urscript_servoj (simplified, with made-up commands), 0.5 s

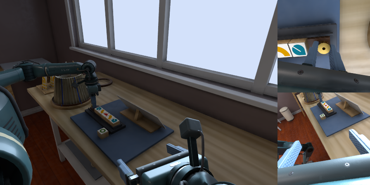R joints -13 58 43 119 -52 86 -46, 332 -307 224, 27 88 -40, 95 -31 -2, 110. L joints 81 49 -80 90 -96 93 -160, 508 273 59, 0 -1 -100, 34 94 -1, 25. Torso joints 290. Base. Camera 128 -500 502, 62 67 -41, 74 -68 0
right: servoj([-0.2302, 1.0131, 0.7484, 2.0754, -0.9044, 1.5053, -0.8031])
right: rq_move(0)
left: servoj([1.4078, 0.8582, -1.3923, 1.5638, -1.6719, 1.6217, -2.7949])
left: rq_move(196)
set_torso([0.290])
set_base([0.000, 0.000, 0.0000])

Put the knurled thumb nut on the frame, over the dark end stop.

left: servoj([1.4047, 0.8622, -1.3935, 1.5679, -1.6737, 1.6182, -2.7978])
left: rq_move(161)
set_base([0.000, 0.000, -0.0002])
